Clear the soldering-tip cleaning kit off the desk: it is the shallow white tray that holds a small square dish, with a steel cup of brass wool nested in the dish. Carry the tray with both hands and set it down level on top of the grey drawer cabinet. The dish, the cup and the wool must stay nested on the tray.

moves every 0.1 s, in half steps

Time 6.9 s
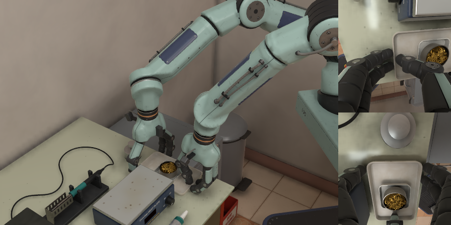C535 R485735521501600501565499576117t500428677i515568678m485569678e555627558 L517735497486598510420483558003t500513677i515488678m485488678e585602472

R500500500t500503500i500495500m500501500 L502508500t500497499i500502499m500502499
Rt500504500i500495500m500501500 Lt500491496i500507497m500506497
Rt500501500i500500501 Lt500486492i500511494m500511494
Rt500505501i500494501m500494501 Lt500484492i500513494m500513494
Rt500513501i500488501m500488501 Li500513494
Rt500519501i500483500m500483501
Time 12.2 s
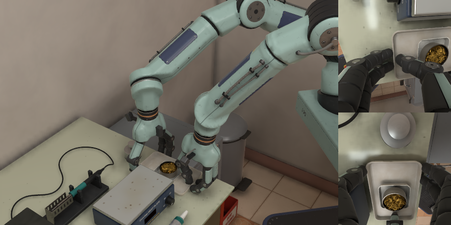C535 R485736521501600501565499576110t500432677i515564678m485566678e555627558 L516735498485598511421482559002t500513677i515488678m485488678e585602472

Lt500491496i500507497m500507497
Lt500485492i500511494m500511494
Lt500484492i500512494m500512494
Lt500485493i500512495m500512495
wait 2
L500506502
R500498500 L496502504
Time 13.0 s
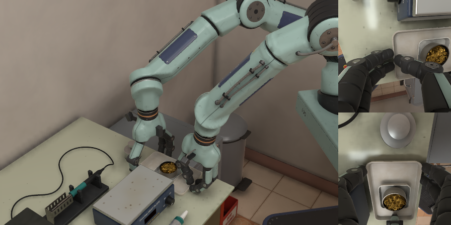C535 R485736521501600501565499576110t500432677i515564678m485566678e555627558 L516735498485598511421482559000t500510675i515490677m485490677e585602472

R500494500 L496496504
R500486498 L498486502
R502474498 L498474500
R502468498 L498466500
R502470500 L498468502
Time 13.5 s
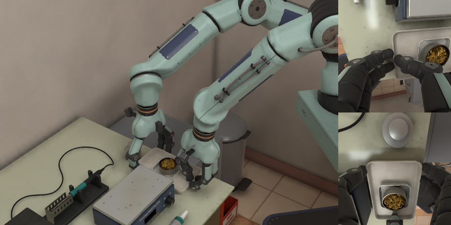C535 R485731521501600501565499576110t500432677i515564678m485566678e556625558 L516731498486598511421482559000t500509675i515489678m485489678e587600472

R502478500 L498474502e510490494
R500488498 L498484502
hold
hold
R502500500
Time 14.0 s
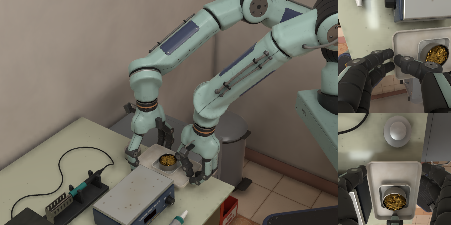C535 R485728521501600501564499576110t500432677i515564678m485566678e557624558 L516728498486598510421483559000t500509675i515489678m485490678e588599471

R504498500 L500498504
R508496508 L504496510500500500500t500487494i500513494m500513494
R515494517e505480522 L511492520
R525490533 L523486535
R536486549 L534484553
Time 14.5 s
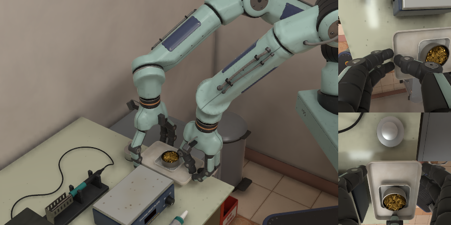C535 R487727525501600501565499576110t500432677i515564678m485566678e558619562 L519726501486598510421483558000t500509675i515490677m485490677e590597473

R542482569 L539482571
R541482583 L539480585e528480565
R533486595 L531484597e529486587
R524490601 L522490605e525498597
R512496604 L508496608e515510594
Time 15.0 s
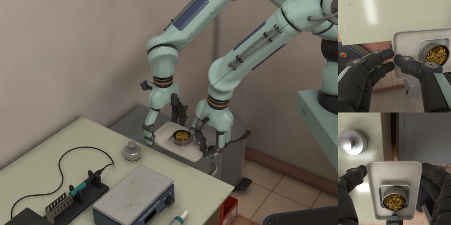C535 R496723547500600501564499576110t500432677i515564678m485566678e565606577 L528723524486598510421483559000t500509675i515490677m485490677e597593491

R500502604 L498500606e509520592
R490506604 L488504607e505530590
R484512605 L482508607
R482520601 L478518605
R479528597 L477530599e491556580
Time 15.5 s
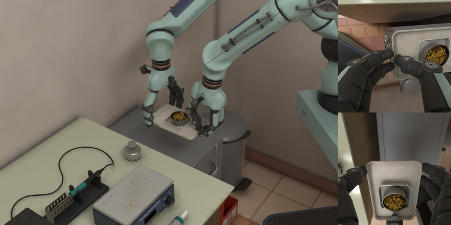C535 R493725575500600501564499576110t500432677i515564678m485566678e565606592 L525725552486599510421483558000t500509675i515489677m485489677e597602514

R477544589 L475544591
R477560581 L475558583
R476576565 L474574567
R478584551 L476582555
R479588541 L478586543
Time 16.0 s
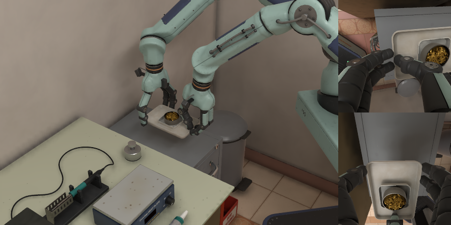C535 R487742595501600501564499576110t500432677i515564678m485566678e557618600 L519742572487599510421483559000t500509675i515489678m485489678e592621530

R483586531e467564519 L481584535t500488495i500514494m500514494
R487580522 L485578525e483570529
R491572516 L489568518e491562526
R494562508 L492558512
R498550502 L496548506
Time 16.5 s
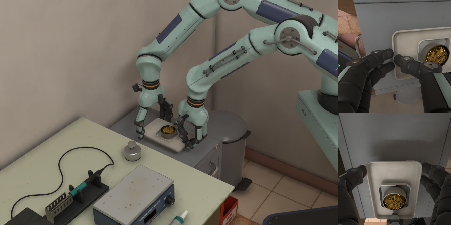C535 R484762601501600501564499576110t500432677i515564678m485566678e550634604 L515761578486599510421483559000t500509675i515489678m485489678e587639537

R500536498 L498532502
R502522498 L500520500
R502516496 L500514500
R502514496 L498510498
L498504498
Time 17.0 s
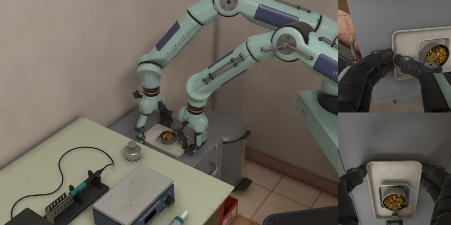C535 R484768602501600501564499576110t500432677i515564678m485566678e548638604 L515767578486598511421482559000t500509675i515489678m485489678e586644538

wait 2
Rt500510501i500492501m500493501 Lt500494498i500507497m500507497
R500500496t500499500i500500501m500500501 L498500498t500499500i500501500m500501500
Ri500501500m500501500 L498498498t500501500i500499500m500499500
hold
R502498496t500499500i500501500m500501500 L500498498t500501499i500499499m500499499
R500496498i500501500 L500496498t500501500
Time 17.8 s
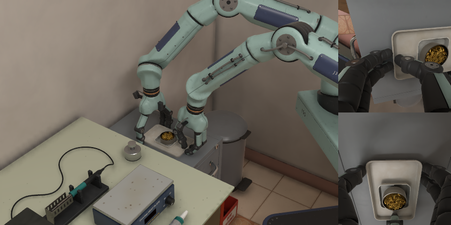C535 R484768601501600501564499576114t500430677i515566678m485568678e548638603 L515767578486598510421482559001t500511676i515487678m485487678e586644538

R500486498t500495500i500505500m500505500 L502484500t500506500i500495500m500495500
R500472500t500492500i500509500m500508500 L502470500t500510500i500492500m500492500
R500452500t500490500i500512500m500511500 L504450498t500513501i500489501m500489501
R498438502t500490500i500512500m500511500 L506436494t500513501i500488501m500488501
R496428502t500491500i500511500m500511500 L512426492t500513501i500488500m500488500
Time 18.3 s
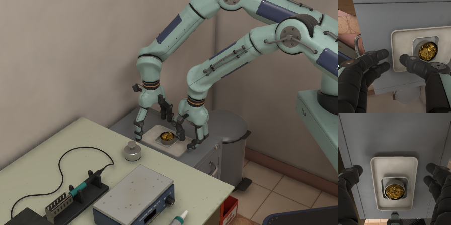C535 R483759601500600501564499576137t500419677i515578679m485579679e551631603 L515758578486598511421482558024t500524676i515477678m485477678e589636537

R496424504t500491500i500511499m500511499 L520424487t500513500i500488500m500488500
R494424504t500495501i500509500 L523426483t500512500i500488500m500488500
R492430506t500494500i500506500m500504500 L525430481i500492500m500492500
R492444504t500497500 L521446483
R496462502 L514464490
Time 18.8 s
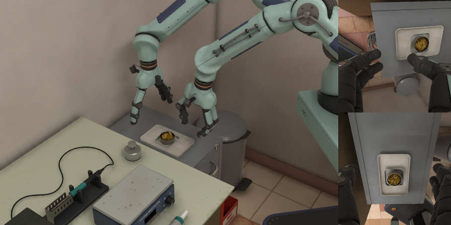C535 R482740603500600501565499576152t500408677i515591678m485591678e556622603 L521739574485598511421482558054t500539677i515462678m485463678e596620533

R498482500 L508484494
L502494498
R500500500
hold
hold
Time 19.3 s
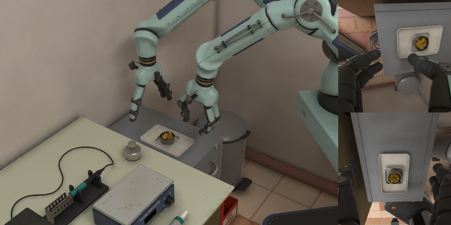C535 R482738603501600501564499576152t500408677i515591678m485590678e556621603 L522737573486598510421483559055t500539677i515462678m485462678e597618533

hold
hold
hold
hold
hold
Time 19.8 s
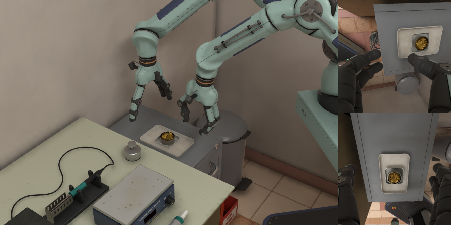C535 R482738603501600501565499576152t500408677i515591678m485590678e556621603 L522737573486598510421483559055t500539677i515462678m485462678e597618533

hold
hold
hold
hold
hold
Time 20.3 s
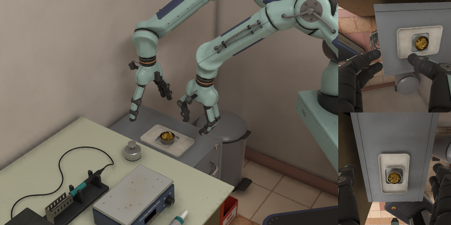C535 R482738603501600501565499576152t500408677i515591678m485590678e556621603 L522737573486598510421483559055t500539677i515462678m485462678e597618533

done
